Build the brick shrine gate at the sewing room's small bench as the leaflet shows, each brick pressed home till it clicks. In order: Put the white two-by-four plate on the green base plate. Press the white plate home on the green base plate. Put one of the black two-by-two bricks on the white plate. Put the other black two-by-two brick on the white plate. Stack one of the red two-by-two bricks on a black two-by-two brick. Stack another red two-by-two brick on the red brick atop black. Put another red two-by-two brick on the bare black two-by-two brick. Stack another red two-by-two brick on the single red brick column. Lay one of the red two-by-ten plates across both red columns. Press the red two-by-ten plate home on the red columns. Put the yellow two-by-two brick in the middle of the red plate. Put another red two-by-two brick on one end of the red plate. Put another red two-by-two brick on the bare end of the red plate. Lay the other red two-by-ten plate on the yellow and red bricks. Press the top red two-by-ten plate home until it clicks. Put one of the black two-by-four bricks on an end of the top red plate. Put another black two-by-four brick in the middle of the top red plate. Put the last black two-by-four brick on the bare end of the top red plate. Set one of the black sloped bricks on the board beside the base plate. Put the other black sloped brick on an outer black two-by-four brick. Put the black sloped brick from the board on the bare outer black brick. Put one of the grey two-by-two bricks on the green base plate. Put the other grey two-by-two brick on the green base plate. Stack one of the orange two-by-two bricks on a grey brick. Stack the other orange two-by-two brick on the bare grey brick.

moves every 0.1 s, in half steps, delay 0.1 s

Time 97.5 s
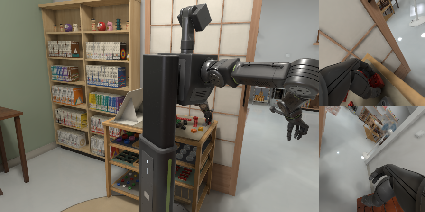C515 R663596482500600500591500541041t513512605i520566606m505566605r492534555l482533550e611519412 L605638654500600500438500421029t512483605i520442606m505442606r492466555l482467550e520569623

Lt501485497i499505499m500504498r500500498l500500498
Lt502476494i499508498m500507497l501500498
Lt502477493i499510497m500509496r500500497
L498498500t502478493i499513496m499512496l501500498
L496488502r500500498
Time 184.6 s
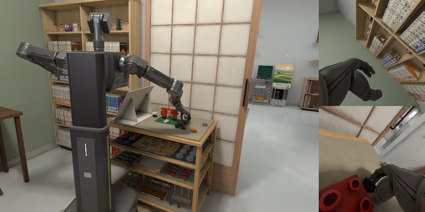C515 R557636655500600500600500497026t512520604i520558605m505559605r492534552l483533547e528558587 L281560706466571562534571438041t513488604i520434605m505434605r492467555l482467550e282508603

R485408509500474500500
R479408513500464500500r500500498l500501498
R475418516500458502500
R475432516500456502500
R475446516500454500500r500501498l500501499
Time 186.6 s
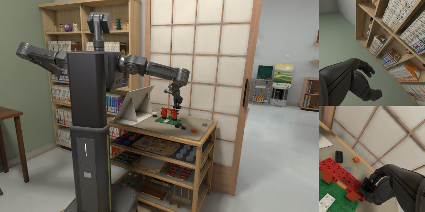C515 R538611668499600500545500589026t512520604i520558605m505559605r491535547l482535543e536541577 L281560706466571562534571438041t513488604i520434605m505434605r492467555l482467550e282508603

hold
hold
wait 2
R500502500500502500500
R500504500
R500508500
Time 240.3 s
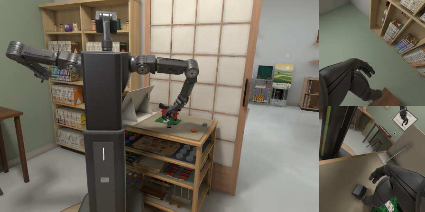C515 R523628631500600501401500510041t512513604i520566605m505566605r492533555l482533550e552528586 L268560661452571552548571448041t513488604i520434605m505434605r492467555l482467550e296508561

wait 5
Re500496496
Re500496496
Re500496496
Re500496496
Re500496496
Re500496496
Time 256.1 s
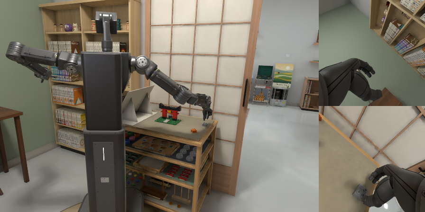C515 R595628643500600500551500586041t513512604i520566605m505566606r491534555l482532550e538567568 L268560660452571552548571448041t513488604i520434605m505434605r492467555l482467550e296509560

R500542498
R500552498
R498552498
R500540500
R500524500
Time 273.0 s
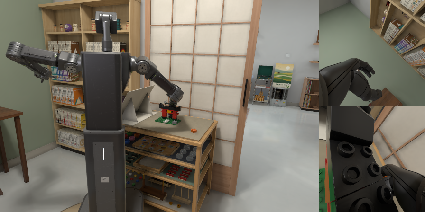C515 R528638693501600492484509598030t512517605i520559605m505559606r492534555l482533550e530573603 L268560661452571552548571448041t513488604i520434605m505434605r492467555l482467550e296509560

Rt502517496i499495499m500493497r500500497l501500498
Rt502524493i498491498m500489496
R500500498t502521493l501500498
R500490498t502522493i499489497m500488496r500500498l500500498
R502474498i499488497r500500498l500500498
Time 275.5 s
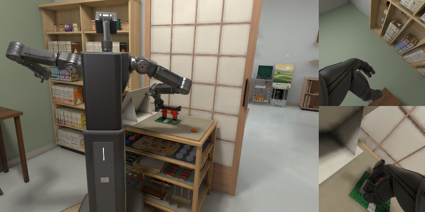C515 R499622665495600493545509589026t512520604i520559605m505558605r491535547l482535543e542560593 L268560661452571552548571448041t513488604i520434605m505434605r492467555l482467550e296509560

R500586498
R500564498
R502538498
hold
hold
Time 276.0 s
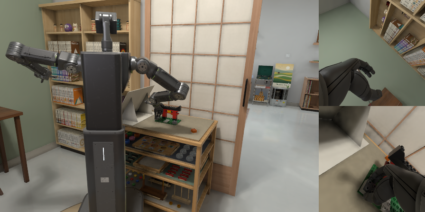C515 R499635665495600493544509589026t512520604i520559605m505558605r491535547l482535543e538566592 L268560661452571552548571448041t513488604i520434605m505434605r492467555l482467550e296509560

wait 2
R500502498500500498500
R500502498500498498500
R500504500
R502506500
R502508500
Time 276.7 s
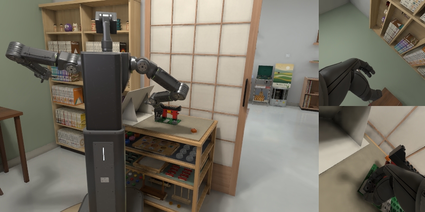C515 R499635665496600493544508590026t512520604i520559605m505558605r491535547l482535543e538566592 L268560661452571552548571448041t513488604i520434605m505434605r492467555l482467550e296509560

R502510500
R504508498
hold
R504504500
R502504502
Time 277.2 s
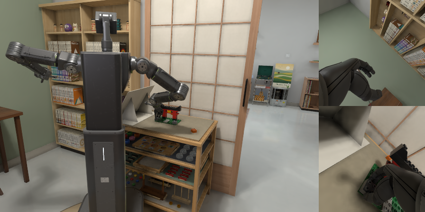C515 R499636665496600493544508590026t512519604i520558605m505558605r491535547l482535543e538567592 L268560661452571552548571448041t513488604i520434605m505434605r492467555l482467550e296509560

R500504502
R498504500
R498504498
R500506494
R502510496
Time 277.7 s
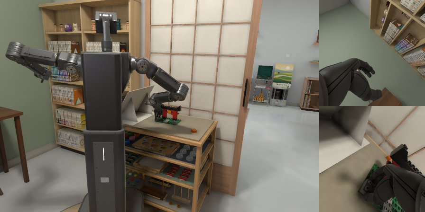C515 R499636665496600493544508590026t512519604i520558605m505558605r491535547l482535543e538567592 L268560661452571552548571448041t513488604i520434605m505434605r492467555l482467550e296509560

R502514498
R502518498
R502522498m500490497r500501500
hold
R502514498
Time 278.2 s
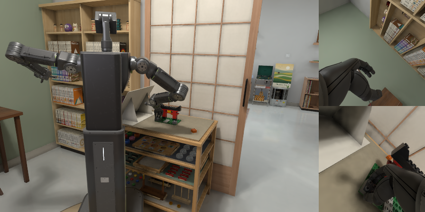C515 R499637665497600493544508590026t512519604i520558605m505558605r491536547l482535543e537568592 L268560660452571552548571448041t513488604i520434605m505434605r492467555l482467550e296509560

R502508498
R502500498
R500500498
hold
hold
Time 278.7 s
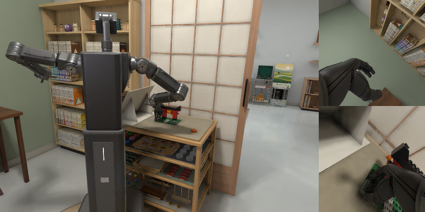C515 R499637665497600493544508590026t512519604i520558605m505558605r491536547l482535543e537568592 L268560661452571552548571448041t513488604i520434605m505434605r492467555l482467550e296509560

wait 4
Rt501512498i499495499m500495499
Rt500499500i500499500m500499500
Ri500501500m500501500
Rt500499500i500502500m500502500
Rt500499500i500502500m500502500
Rt500498500i500502500m500502500
hold
Ri500499500
R502492498t500496500i500503500m500505500r500500501l500500501
R502478498t501497500i500504500r500497503l501498502
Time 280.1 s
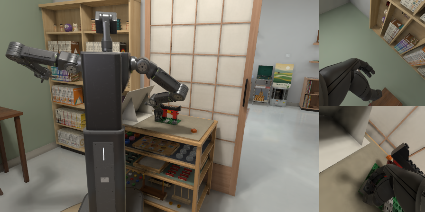C515 R499637665496600493544508590034t512515605i520561605m505562605r491536547l482535543e538567592 L268560661452571552548571448041t513488604i520434605m505434605r492467555l482467550e296509560

R502456498i500504500r500499504l500498504
R500434500r500499503l500499503
R500412500i500501500r500501504
R500392500r500499504l500501503e531438512
R502380500r500499504
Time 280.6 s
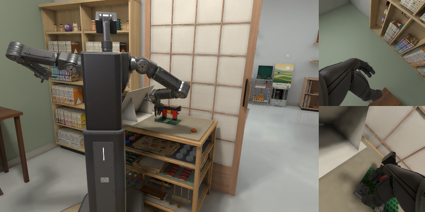C515 R499623665496600493544508590041t513512605i520566605m505566605r492535552l482533547e542560593 L268560661452571552548571448041t513488604i520434605m505434605r492467555l482467550e296509560

R506374504500502500500r500500502l500500501e531424518
R517382519500504500500r500500501l501500501e526418526
R535394542500508498500l501499501e520424531
R552412563502512498500e510442533
R565428578504516498500e502462532
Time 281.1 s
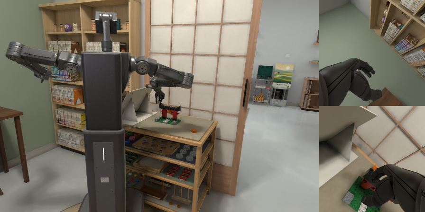C515 R503598670497600494547507588041t513512605i520566605m505566605r492534555l482533550e547545598 L268560660452571552548571448041t513488604i520434605m505434605r492467555l482467550e296509560

R570446589504518498500e494482538
R576462595504520498500e487494545
R578480599504520498500e483498551
R578498599506520496500e476502557
R576520597506518496500e470512558
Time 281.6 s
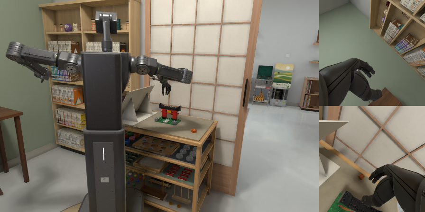C515 R517588688497600496557505582041t513512605i520566605m505566605r492534555l482533550e545543606 L268560661452571552548571448041t513488604i520434605m505434605r492467555l482467550e296509560

R572544593506518494500
R565570582504516494500
R556592570504514496500
R543608553504510496500
R532622538504508496500
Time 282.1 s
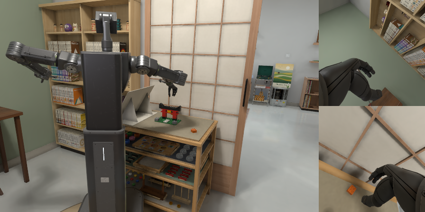C515 R533600710499600499568502573041t513512605i520566605m505566605r492534555l482533550e535550620 L268560661452571552548571448041t513488604i520434605m505434605r492467555l482467550e296509560

R521624523
R511622511
R506604502
R502578498
R500550496
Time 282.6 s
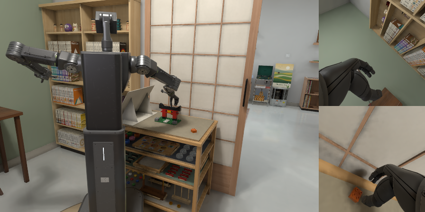C515 R536624715500600500570500571041t513512605i520566605m505566605r492534555l482533550e525560625 L268560661452571552548571448041t513488604i520434605m505434605r492467555l482467550e296508560

hold
R498512498
hold
hold
hold
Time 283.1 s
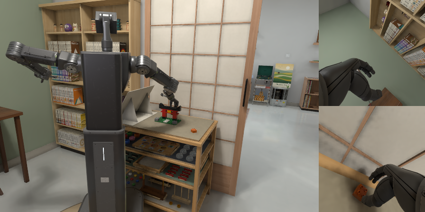C515 R536628714500600500570500571041t513512605i520566605m505566605r492534555l482533550e524561625 L268560661452571552548571448041t513488604i520434605m505434605r492467555l482467550e296508560

R502510498
R502522498
R500540498
R500552498
R500550498500502500500
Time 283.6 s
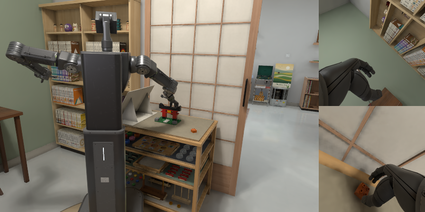C515 R536633714500600500570500571041t513512605i520566605m505566605r492534555l482533550e521563626 L268560661452571552548571448041t513488604i520434605m505434605r492467555l482467550e296508560

R500538498
R500522500
hold
hold
Rt500503500i500497500m500497500
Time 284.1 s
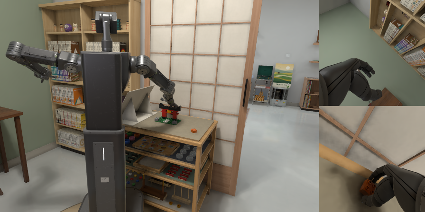C515 R536638714500600500571500571041t513512605i520566605m505566605r492534555l482533550e517565628 L268560661452571552548571448041t513488604i520434605m505434605r492467555l482467550e296508560

Rt500505500i500495500m500495500
Rt500505500m500495500
Rt500505500i500495500m500495500
Rt500504500i500496500m500495500
R502502498t500504500i500496500m500495500
Rt500504499i500499500m500498499
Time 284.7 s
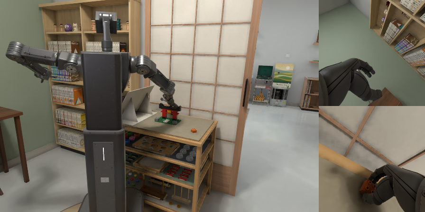C515 R536638714500600500571500571029t513517605i520559605m505559606r492534555l482533550e517565628 L268560661452571552548571448041t513488604i520434605m505434605r492467555l482467550e296508560

Rt501513497i499495499m500495498r500500498l500500499
Rt502522494i499491498m500491497l500500498
Rt502522493i499490497m500490496r500500497
R500500500t502523493i498488497m499488496l501500498
R500488500i498488497r500500498l501501498
